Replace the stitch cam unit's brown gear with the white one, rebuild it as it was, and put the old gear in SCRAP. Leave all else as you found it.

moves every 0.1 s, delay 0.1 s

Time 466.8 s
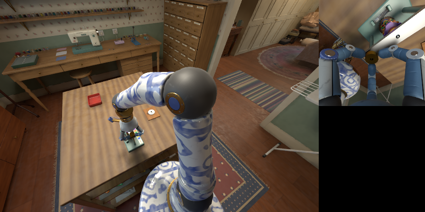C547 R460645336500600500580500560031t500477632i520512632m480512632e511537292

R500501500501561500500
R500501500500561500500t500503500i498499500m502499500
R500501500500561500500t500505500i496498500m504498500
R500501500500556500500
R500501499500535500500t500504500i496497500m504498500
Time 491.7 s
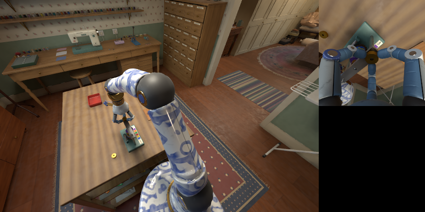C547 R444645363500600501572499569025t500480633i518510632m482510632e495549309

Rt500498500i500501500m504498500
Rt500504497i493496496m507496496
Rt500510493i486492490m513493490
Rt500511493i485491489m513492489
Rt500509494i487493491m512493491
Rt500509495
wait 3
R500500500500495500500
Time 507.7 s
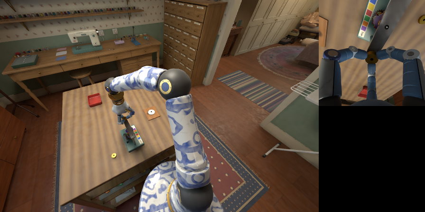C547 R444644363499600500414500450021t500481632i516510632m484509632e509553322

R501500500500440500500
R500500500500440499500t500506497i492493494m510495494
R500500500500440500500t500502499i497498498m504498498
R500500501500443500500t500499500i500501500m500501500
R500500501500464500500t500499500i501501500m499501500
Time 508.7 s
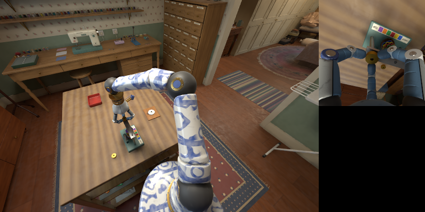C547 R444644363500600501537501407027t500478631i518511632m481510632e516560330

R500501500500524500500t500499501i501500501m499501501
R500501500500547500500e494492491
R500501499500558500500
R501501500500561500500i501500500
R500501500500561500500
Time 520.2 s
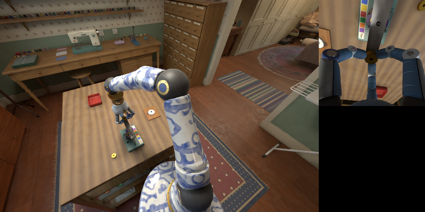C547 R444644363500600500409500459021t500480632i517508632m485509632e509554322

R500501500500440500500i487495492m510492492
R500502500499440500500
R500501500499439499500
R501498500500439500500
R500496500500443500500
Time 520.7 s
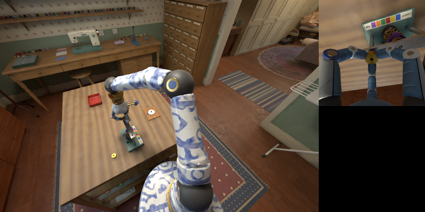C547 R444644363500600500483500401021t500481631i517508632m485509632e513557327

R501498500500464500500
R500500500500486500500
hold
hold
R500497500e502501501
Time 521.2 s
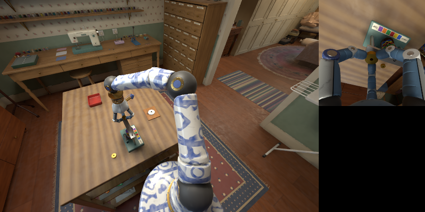C547 R444642363500600501538501407021t500481631i516508632m484509632e516560330

R500491499500501500500
R497485498500507500500m510491492
R492481496500514500500
R481485490500520500500
R472492484500522500500
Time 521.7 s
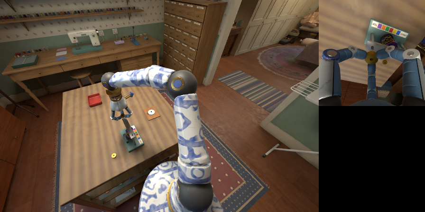C547 R442636361500600501524501403021t500480631i516508632m484509632e513558327

R465497481500524500500
R462501480500526500500
R463509480500528500500
R466516481500531500500
R472526484500532501500
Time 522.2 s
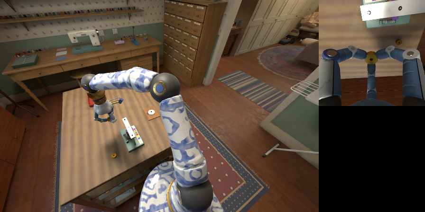C547 R425635352500600500483500401021t500480631i516508632m484508632e500559325

R479535488501531501500
R487541493501528501500
R493542496500525500500
R497542498500523500500
R499540500500521501500
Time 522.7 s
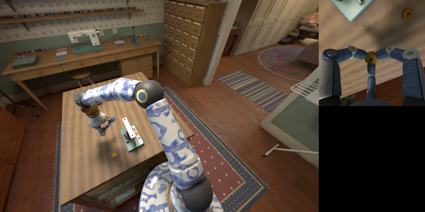C547 R415655347500600500432500427021t500480631i516508632m484508632e487566324

R500534500501518501500
R501528500501515500500
R500520500500511500500
R500514500500507500500
R501507500e502502503
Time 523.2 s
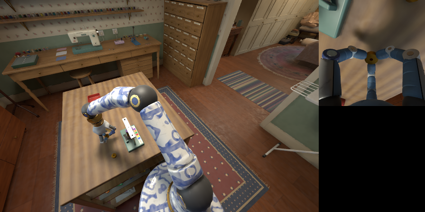C547 R415669347500600500415500447021t500480631i516508632m484508632e484570325

R501502499500501501500e503500502
R501501500e502499501
hold
R499502500
R500508500
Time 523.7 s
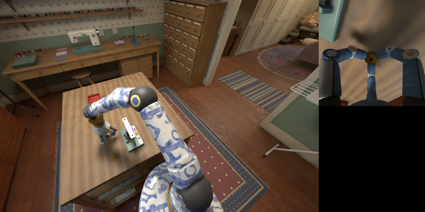C547 R415671347499600500414499450021t500480631i516508632m484508632e484571326

R500515500
R500517500
R500515500t500507496i491495494m508494494
R500509499t500502499i497498498m503498498
R500504499t500499500i501500500m499500500
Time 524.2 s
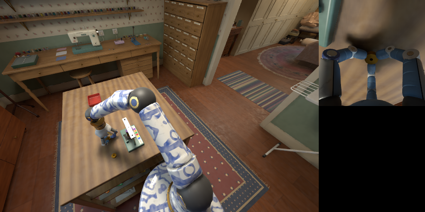C547 R415677347499600500414499450021t500480631i516508632m484508632e483574327

Rt500498500i501501500
Rt500498500i501501500m499501500
Rt500498500i502501500m498501500
Rt500495500i506504500m495503500
Rt500495500m495504500
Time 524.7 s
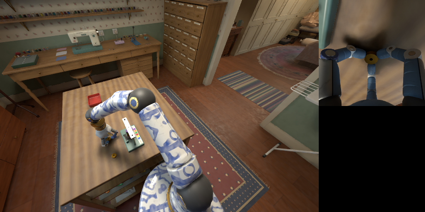C547 R415678347499600500414499450026t500477632i518509632m482510632e482574327

hold
hold
Rt500500501
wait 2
R500496500
R500490500
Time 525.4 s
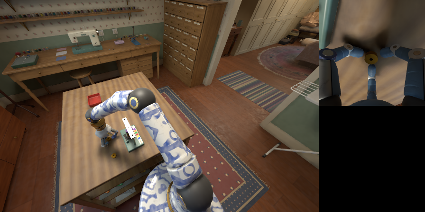C547 R415678347499600500414499450038t500473633i523513632m477513632e482574327

R500483500
R500479500
R500481500
R501487500
R500493501
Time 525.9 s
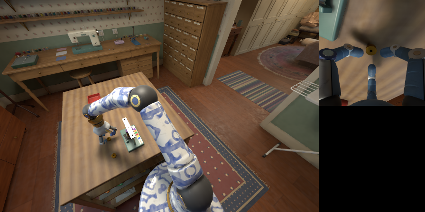C547 R414669347499600500414499450038t500473633i523513632m477513632e485569325

hold
hold
hold
Ri500501501m500500501
Rt500494505i506504506m494503506
Rt500477513i520512514m480512514
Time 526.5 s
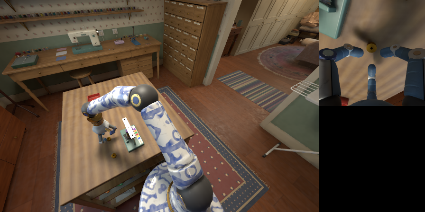C547 R415667347499600500414499450038t500473633i524514633m476514633e485569325

Rt500462515i532519515m468519515
Rt500453508i537521509m463522509
Rt500466501i530517501m470518501
Ri518510498m482510498
hold
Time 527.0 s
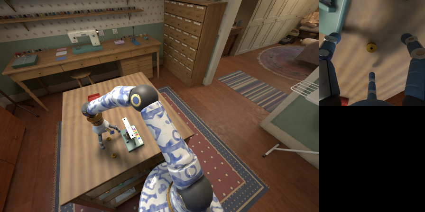C547 R415667347499600500414499450139t500421647i566538648m434539648e485569325

hold
R500494500t500505500i498499500m502499500
R500487500t500513500i492496500m507496500
R500481500t500513500i490494500m510494500
R500478500t500510499i491495499m509495499
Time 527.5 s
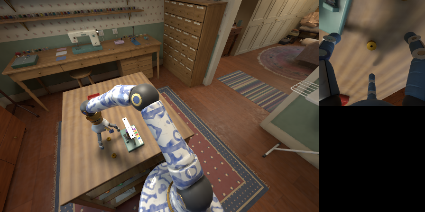C547 R414662347499600500414499450129t500430647i564537647m436537647e486567324

R501477500t500506499i491495499m509495499
R502477500t500504500i491494500m509495500
R502477500t500504500i490494500m510494500
R504477500t500505500i489494500m511494500
R507478500t500507500i490494500m510494500
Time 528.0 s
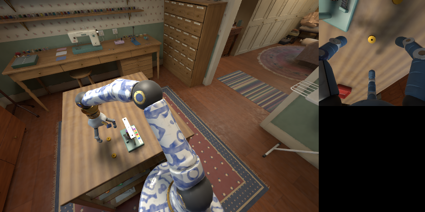C547 R415651347499600500414499450105t500437646i551529647m449530647e488563322

R509479500t500508500i490494500m510494500
R511481500t500508500i490494500m510494500
R514482500t500508500i496498500m505497500
R517484500t500508500i496498500m504497500
R520487500t500509500i497498500m503498500
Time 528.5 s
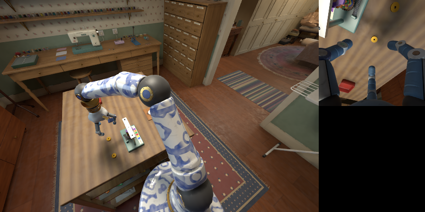C547 R421640347499600500414499450078t500449646i539522647m461522647e494556319

R521490501t500501500
R522493501t500506499i490494498m510494498
R524496501t500504500i499499500m501500500e518490495
R524498500e518490495
R524499500t500502501
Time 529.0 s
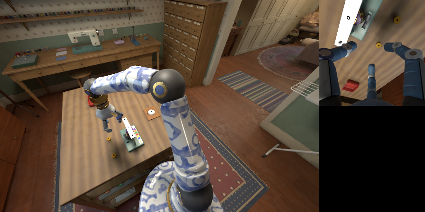C547 R433635347499600501414499450063t500457646i533519646m467519646e503550315

R524500500
R524501501t500501500
R524501501
R521501500
R518501500
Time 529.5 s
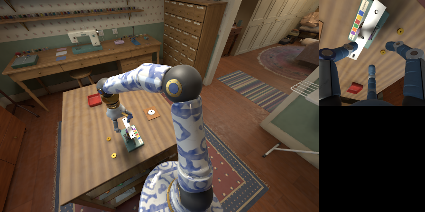C547 R445635347499600501414499450066t500459647i535520647m464521647e512545310

R510501500
R504501500
hold
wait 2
R499506500
R499512500
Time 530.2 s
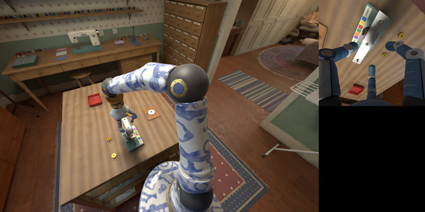C547 R449635347499600500414500450066t500459646i535520647m464521647e514543309

R499519500
R499522500
R499520500
R500515500
R501509500
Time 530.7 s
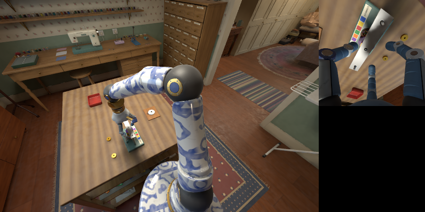C547 R448644347499600500414500450066t500459646i535520647m464521647e512545312

hold
hold
Rt500503500i497499500m502498500
Rt500505500i495498500m504497500
Rm504497500
Rt500505500i496498500m505498500
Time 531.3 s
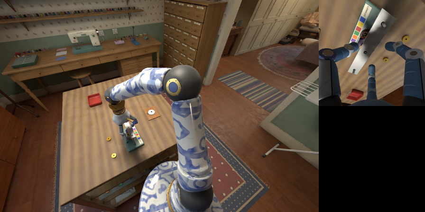C547 R448646347499600500414500450062t500461646i534519647m466519647e512546313

Rt500505500i496497500m505498500
Rt500505500i496497500m505498500
Rt500499500i496497500m504497500
Rt500499500i496498500m504497500
Ri496498500m504497500
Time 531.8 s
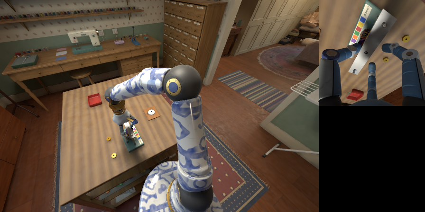C547 R448646347499600500414500450049t500466647i528516647m472516647e512546313

Ri496498500m505497500
Ri496498500m505498500
Ri496498500m505498500
Ri496498500m505497500
Ri496498500m504497500
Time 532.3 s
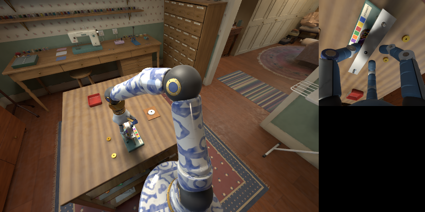C547 R448646347499600500414500450040t500465647i521512647m480512647e512546313

Ri496497500m505497500
Ri496497500m505497500
Ri496497500m505497500
Ri495498500m505497500
Ri495498500m505497500
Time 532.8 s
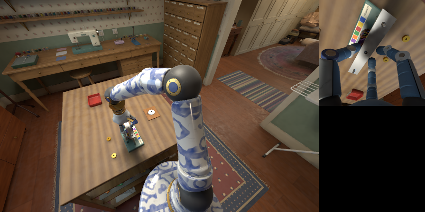C547 R448646347499600500414500450031t500465647i517509647m485508647e512546313

Ri495498500m505497500
Ri495497500m505497500
Ri495497500m505497500
Ri495497500
Ri495497500m500500499
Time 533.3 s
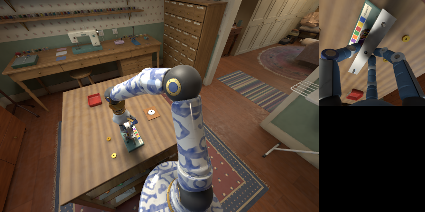C547 R448646347499600500414500450022t500465647i510506647m492505648e512546313

Rt500501500m502499499
Rt500505498i495497496m507496496
Rt500509497i491495493m512493493
Rt500512497i488493491m514491491
hold
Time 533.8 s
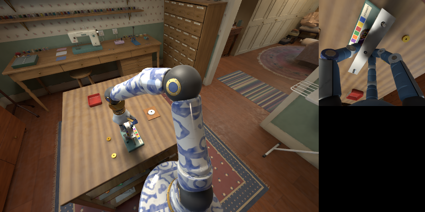C547 R448646347499600500414500450017t500465646i507504646m494504647e512546313

Rm513492492
hold
Ri489494493
hold
R500500500
R500497500
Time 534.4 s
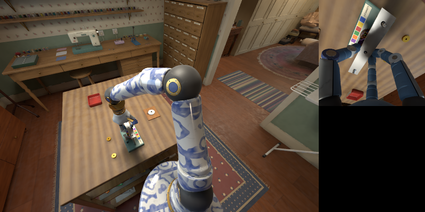C547 R448646347499600500414499450016t500466647i506503646m495503646e512546313

R500493500
R500487500
R500482499
R497478498
R492477496
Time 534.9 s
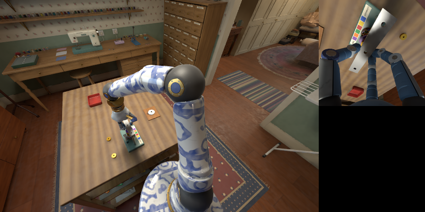C547 R448639347499600500414499450015t500466647i506503646m495503646e513544310

R481485490
R472495485
R467501482
R466501481
R466501481
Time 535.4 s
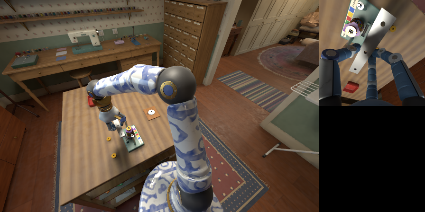C547 R436633340499600500414500450015t500466647i507503646m495503646e508545309

R466502482
R469508483500500500500
R474516486
R484527491
R493535496
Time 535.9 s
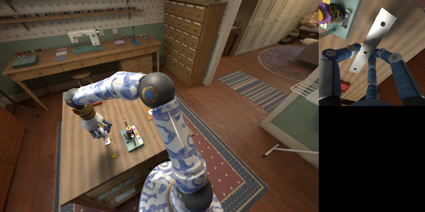C547 R420638332500600500414500450015t500466647i507503646m495503646e496550312

R500539500e494512511
R500538500e494512511
R501536500e493511509
R500532499e493510507
R501527500
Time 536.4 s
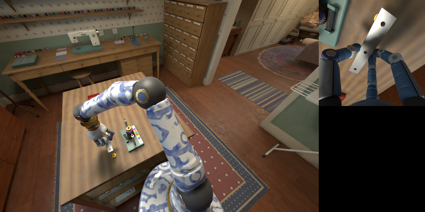C547 R419657331500600500414500450015t500466647i507503646m495503646e491557317

R500522500
R500516500
R500511500
R501506500
hold
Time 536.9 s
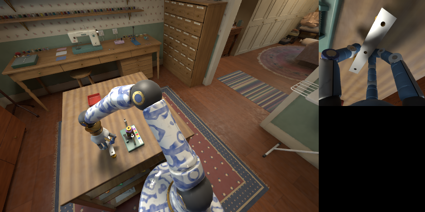C547 R419666331500600500414500450015t500466647i507503646m495503646e488561320

hold
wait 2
R500505500501500500500
R500509500502501501500
R500513500503501501500
R500514500503501501500
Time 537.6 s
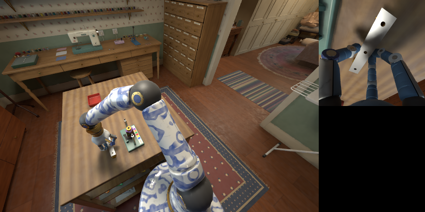C547 R419669332499600503413500451015t500466647i507503646m495503646e486562319

R500512499
R500509500502500500500t500508498i491495495m509494494
R501505500t500503499i497498498m503498498
Rt500499500i501500500m499500500
Rt500499500i501501500m499501500
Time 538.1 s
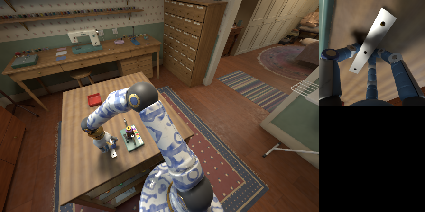C547 R419673332498600505413501451017t500465647i507504646m495504647e485562319

Rt500498500i501501500m498501500
Rt500498500i502501500m498501500
Rt500495500i506503500m494503500
Rt500490500i516509500m485508500
Rt500487500i523514500m477513500
Rt500491500m479512500
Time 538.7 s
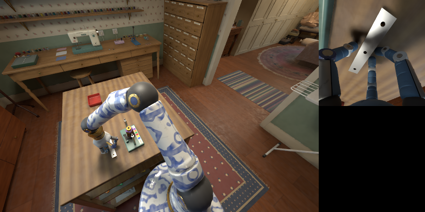C547 R419673332498600505413501451037t500457647i517509647m485509647e485562319

Rt500497500
Rt500502500m493504500
Rt500504500
Rt500505500
Rt500505500
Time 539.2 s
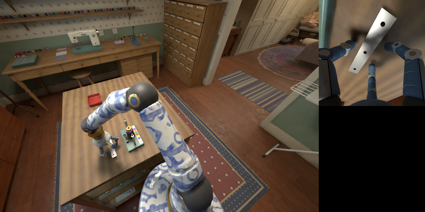C547 R419673332498600505413501451065t500453647i533519647m468519647e485562319

Rt500505500
Rt500504500
Rt500504500
Rt500504500
hold
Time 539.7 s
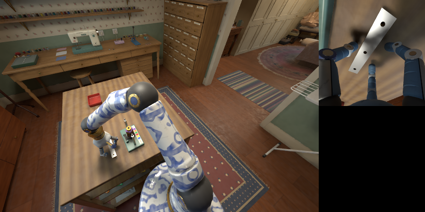C547 R419673332498600505413501451061t500460647i533519647m467519647e485562319

hold
hold
R500494500
R500485500t500504500i498499500m502498500
R500474500499500500500t500506500i496497500m504497500
R500465500t500506500m504497500
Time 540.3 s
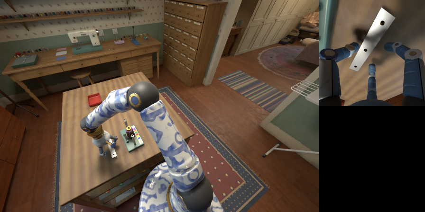C547 R419670332498600505413501451059t500463647i533519647m468519647e486561318

R500456501499500500500t500506500i496497500m504497500
R501452501i496498500m505498500
R506451503499500499500t500503499i498499499m503499499
R512455507498500499500t500506498i493496498m507496498
R525470514t500501500i499500500m501499500
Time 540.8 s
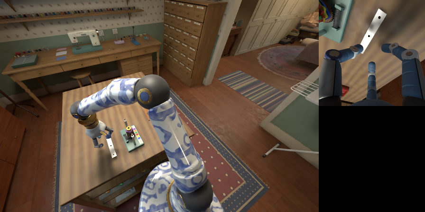C547 R420647332498600504413501451044t500471647i527515646m474515647e494552313

R537485521t500499501i499500501
R545495524498500499500t500497501
R545499524e530491499
R542501523499499499500
R537502520
